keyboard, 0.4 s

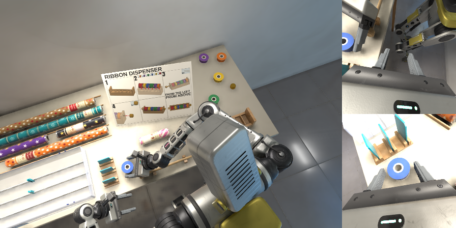R -245 1124 277, -79 62 0, 1 0 100, 78. L -215 1079 112, 68 68 25, 35 0 -94, 50. Base. Camera 1145, -3 90 44, 100 4 0

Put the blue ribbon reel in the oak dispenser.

R> a1 f1 x31
